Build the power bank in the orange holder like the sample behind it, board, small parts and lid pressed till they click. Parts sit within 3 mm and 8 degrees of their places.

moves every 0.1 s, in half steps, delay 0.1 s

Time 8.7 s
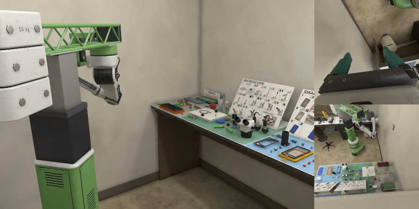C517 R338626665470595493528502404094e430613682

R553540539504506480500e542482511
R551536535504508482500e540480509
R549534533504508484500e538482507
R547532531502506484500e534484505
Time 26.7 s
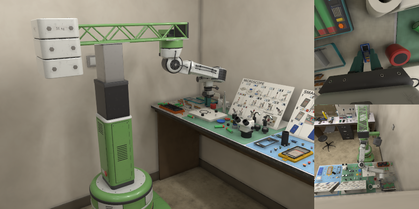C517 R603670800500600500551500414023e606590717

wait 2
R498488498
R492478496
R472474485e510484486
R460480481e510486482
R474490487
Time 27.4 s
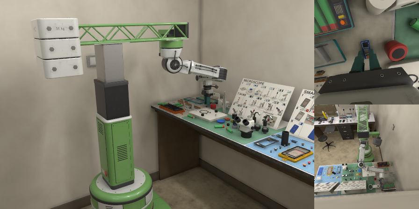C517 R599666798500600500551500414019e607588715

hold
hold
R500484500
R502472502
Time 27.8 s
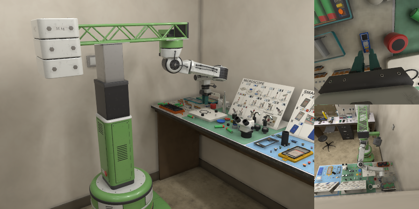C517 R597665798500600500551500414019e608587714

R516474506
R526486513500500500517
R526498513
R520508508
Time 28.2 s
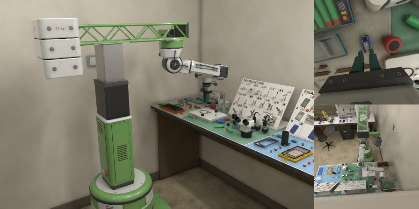C517 R601661799500600500551500414019e608585716

R510510504
hold
hold
hold
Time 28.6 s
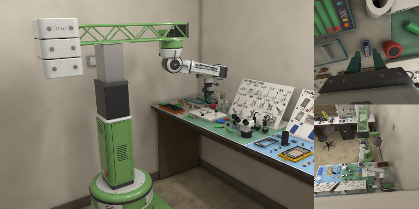C517 R603662800500600500551500414036e607586716

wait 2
R500514500
R500528500
R500532500
R500528500
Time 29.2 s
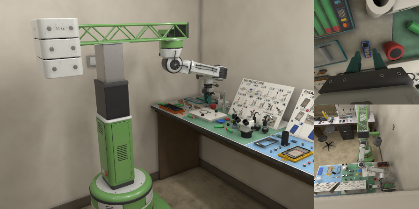C517 R603666800500600500551500414036e606589717

R500522498
R500514500
hold
hold
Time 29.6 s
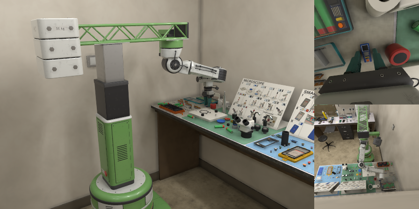C517 R603671800500600500551500414036e606591717

R500500498500500500483
hold
hold
hold
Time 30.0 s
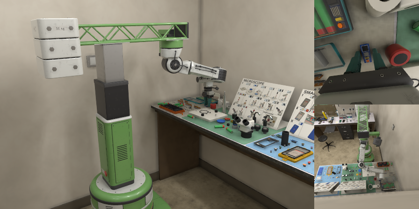C517 R603671800500600500551500414031e606591717

hold
hold
hold
R498498500500500500496
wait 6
R500488500e504488500
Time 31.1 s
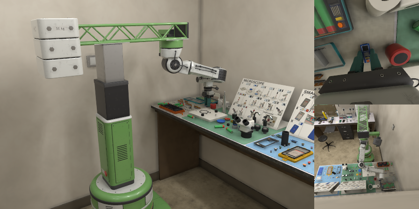C517 R603671800500600500551500414023e606591717

R494478498e506482496
R472474487e508488486
R445476473e510494478
R419480460500498500500e513494470
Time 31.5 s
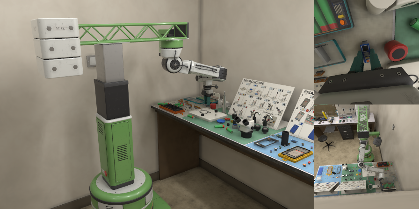C517 R599666798500600500551500414023e607588714

R401484452
R393486448
R391488448
R391490448
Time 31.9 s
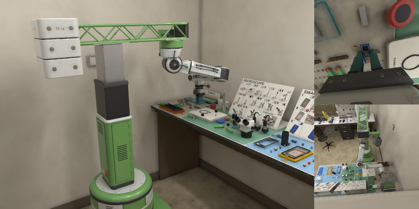C517 R578663788500600501551500414023e609589709

R391490448498498500500e494512506
R391490450e492512514
R395490450e488516522
R405496456500498502500
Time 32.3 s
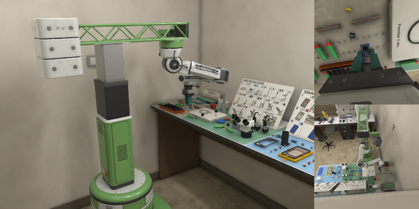C517 R554661777501600500552500415023e607593711

R421500462
R449506475
R470510485
R486508494
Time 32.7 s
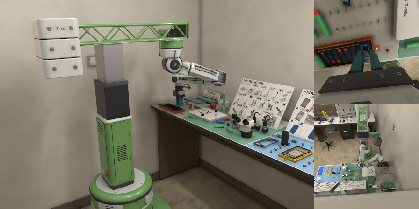C517 R540661771500600500553500415023e604597714

hold
hold
R500506500
R500514500
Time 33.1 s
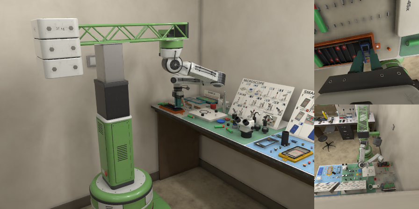C517 R539662770500600500553500415023e604598715

R500516500
R500514500
R500512500
R500508500500500500510
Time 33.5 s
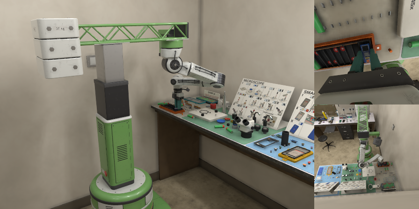C517 R539666770500600500553500415023e603599714

R500504500500500498507
R500500500
R500498500500500500500
hold
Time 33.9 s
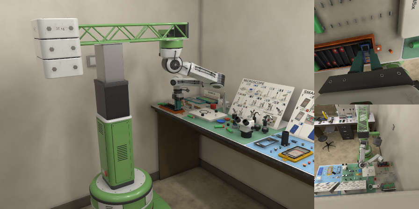C517 R539666770500600500553500415028e603600714

hold
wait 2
R500498500
R500496500500500500470
R500496500
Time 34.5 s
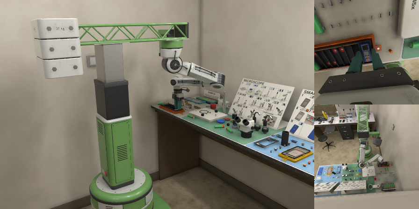C517 R539666770500600500553500415030e603599714

hold
hold
hold
hold
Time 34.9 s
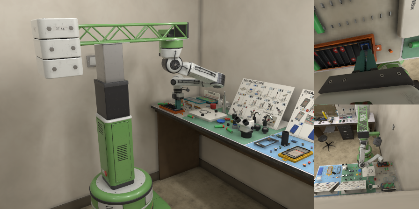C517 R539666770500600500553500415000e603599714

R500500500
R500504500
R500508500
R500512500
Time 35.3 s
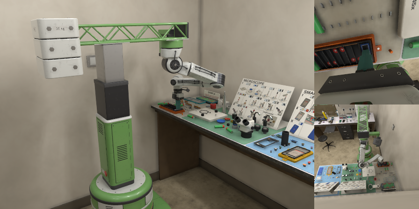C517 R539667770500600500553500415000e603600714

R500514498
R500518498
R500520498
hold
hold
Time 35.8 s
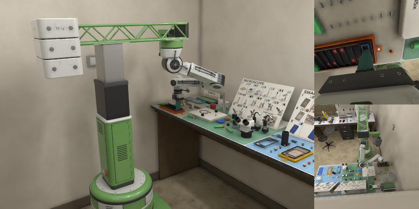C517 R539667771500600500553500415000e603600714

hold
R500508498
R500496502500504500500
R504486516500520500500
R507478534500542500500
R513478556500566500500
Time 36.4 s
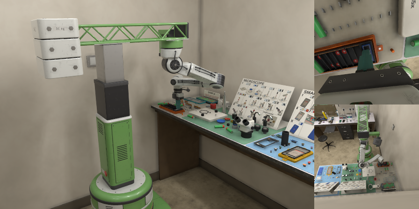C517 R540665774500600500539500408000e602601715

R517484570500586500500
R518488580500596500500e471522537
R518488582500600500540
R518488582500600498540
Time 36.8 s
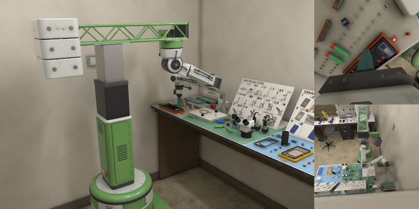C517 R544661791500600500472500404000e596606723

R516490576500594498540
R515496566502582500540
R513502552502566500540e475508527
R507508534500544500540
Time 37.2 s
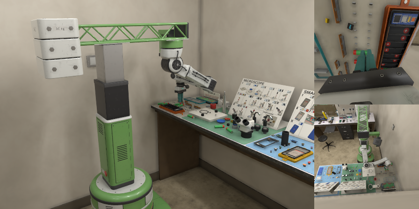C517 R547661805500600499422499438016e589609731

R504510520500524498540
R502508508502510498540
R502502502502502500540
R500500500500500500536
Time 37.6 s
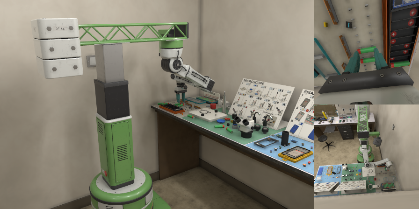C517 R548662807500600500415500447052e588610732

R500500500500500500500
hold
hold
hold
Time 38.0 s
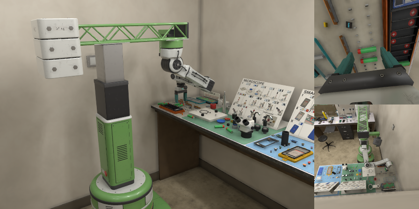C517 R548662808500600500415500447079e588610732

R498502500
R498512500
R498524500
R500528500
R500524500
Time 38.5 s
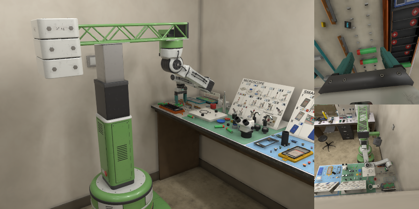C517 R547666808500600500415500447079e587612732

R500518498
R500512500
R500506500
hold
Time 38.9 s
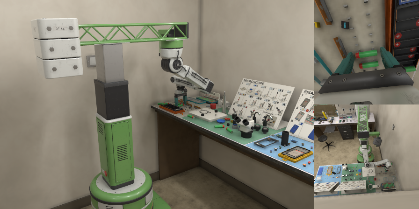C517 R548670808500600500415500447079e586613731

hold
R500500500500500500481
hold
hold
hold
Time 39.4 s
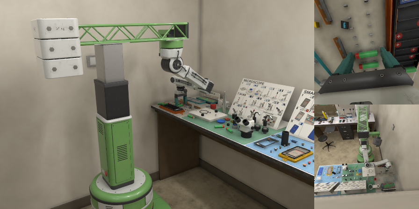C517 R547670808500600500415500447071e586613731

hold
hold
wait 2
R500488500
R494476498
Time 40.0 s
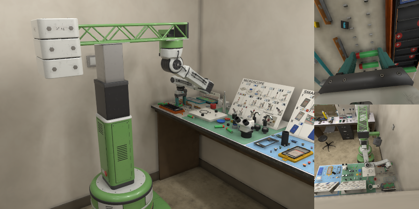C517 R547670807500600500415500447064e586613731

R470466495
R442464493e490492522
R416464488e477494532
R402468486e477484540
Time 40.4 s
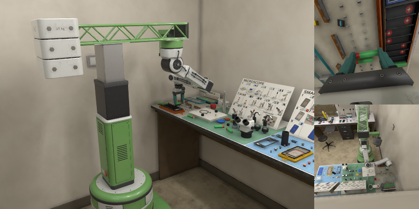C517 R539663807500600500415500447064e584612735

R404476486e479474544
R420486488e477482538
R446498493
R470508495
